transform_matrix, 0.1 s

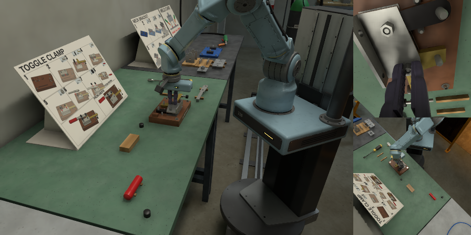R 467 -120 903, 0 0 -100, 79 -61 0, 9. Base. Camera 823 767 1363, -34 -80 -49, -92 39 1
matrix: 0.614 0.789 -0.005 0.467 0.789 -0.614 -0.004 -0.120 -0.006 -0.001 -1.000 0.903; gripper: 0.009
base: 0.000 0.000 0.000

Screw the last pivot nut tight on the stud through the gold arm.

matrix: 0.916 0.401 -0.005 0.464 0.401 -0.916 -0.002 -0.119 -0.006 -0.001 -1.000 0.903; gripper: 0.000
